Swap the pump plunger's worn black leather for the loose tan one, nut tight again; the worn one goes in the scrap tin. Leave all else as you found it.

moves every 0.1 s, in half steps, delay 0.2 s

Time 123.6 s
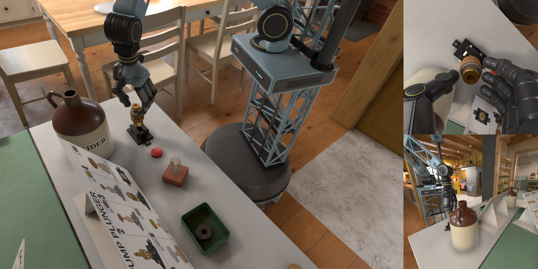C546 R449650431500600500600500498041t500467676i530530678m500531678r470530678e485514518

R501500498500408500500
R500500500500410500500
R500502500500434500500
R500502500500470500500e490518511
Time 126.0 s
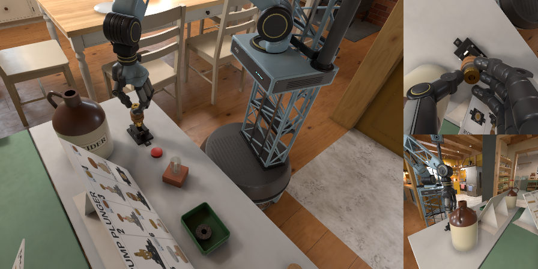C546 R449650431500600500593500463026t500476675i530514675m500526679r470514675e487511514

R504500501500598500500t500509497
R502500501500598500500r500502500
R502500501500600500500
R502500501500600500500t500511497m500487497r500499500
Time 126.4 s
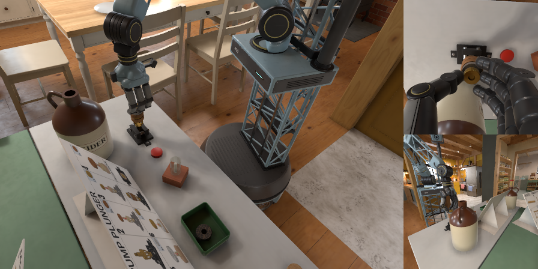C546 R449650431500600500545500411027t500476675i530517676m500526679r470516676e493504505

R502500500502598500500e526478456
R502500500502598500500t500511496i500499500m500486496
R502500500500600502500
R502500500500602502500t500509497i500500501m500488497r500501500e525482459
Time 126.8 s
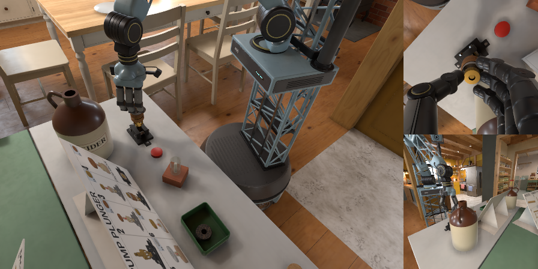C546 R449650432501600500474500404027t500476676i530517676m500526679r470516676e499499496

R500500500500602500500t500508497
R498500500500602500500t500507498i500501501m500489497
R500500500502602500500i500501500r500501500
R500500498502602500500t500507498m500488497
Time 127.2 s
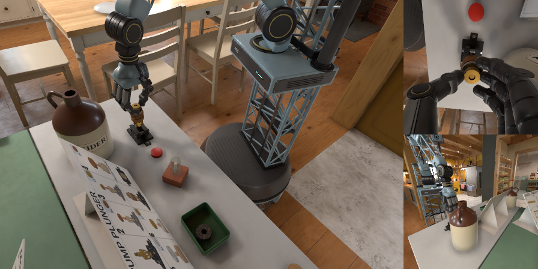C546 R449650431500600500410500457027t500476676i530517677m500526679r470517676e504496487

R498500499500602500500i500501500r500501501
R500500500500602502500t500507498m500489497
R500500500500602502500e522494464
R498500500500602500500m500490497
